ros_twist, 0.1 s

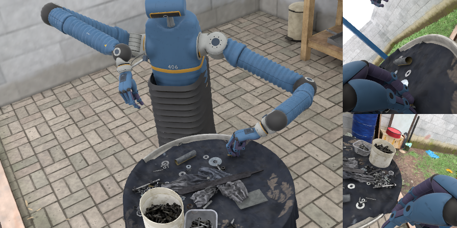R 679 9 238, 3 33 -94, 100 -3 2, 4, tips 17 28 144, 15 61 142, 6 34 81, -9 31 70. L 714 427 22, 10 -34 -93, -25 90 -36, 5, tips 14 -30 145, 24 -50 142, 6 -49 142, -9 -35 60. Camera 2028 624 1191, -77 -27 -57, -25 96 -13

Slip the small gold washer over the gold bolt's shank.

right_twist: {linear: {x: 0.000, y: 0.000, z: 0.000}, angular: {x: 0.00, y: 0.00, z: 0.00}}
right_gripper: {position: 0.003}
right_thumb: {thumb_x: 0.000, thumb_y: 0.000, thumb_z: 0.000}
right_index: {index_x: 0.000, index_y: 0.000, index_z: 0.000}
right_middle: {middle_x: 0.000, middle_y: 0.000, middle_z: 0.000}
right_ring: {ring_x: 0.000, ring_y: 0.000, ring_z: 0.000}
left_twist: {linear: {x: -0.002, y: 0.002, z: 0.020}, angular: {x: 0.00, y: 0.00, z: 0.00}}
left_gripper: {position: 0.013}
left_thumb: {thumb_x: 0.000, thumb_y: 0.000, thumb_z: 0.000}
left_index: {index_x: 0.000, index_y: 0.000, index_z: 0.000}
left_middle: {middle_x: 0.000, middle_y: 0.000, middle_z: 0.000}
left_ring: {ring_x: 0.000, ring_y: 0.000, ring_z: 0.020}
